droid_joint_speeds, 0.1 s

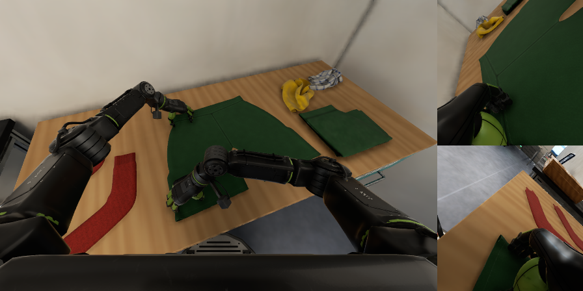R joints 49 15 -81 107 69 -64 -30, 263 101 816, 0 2 -100, -38 93 2, 70, tips 15 4 124, 21 89 126, 4 89 125, -12 90 122, -27 92 108. L joints 65 22 -66 38 99 -58 -67, 641 172 816, 5 0 -100, -40 92 -2, 70, tips 15 -5 124, 21 -89 125, 4 -89 126, -12 -90 122, -27 -89 109. Torso joints 430. Base. Head 0 54. Camera 96 1 1389, 58 0 -81, 0 -100 0

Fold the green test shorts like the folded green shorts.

[0.00, 0.01, -0.01, 0.00, -0.02, 0.00, 0.01, 0.43, 0.001, 0.110, -0.005, 0.000, -0.059, 0.000, 0.000, -0.031, -0.005, 0.000, -0.012, 0.000, 0.000, -0.015, 0.000, 0.00, -0.04, 0.00, -0.04, -0.01, 0.01, -0.01, 0.38, 0.001, -0.060, 0.000, 0.000, 0.030, 0.000, 0.000, 0.015, -0.006, 0.000, 0.010, 0.000, 0.000, 0.010, 0.000, 0.000, 0.000, 0.000, 0.00, 0.00, 0.00]
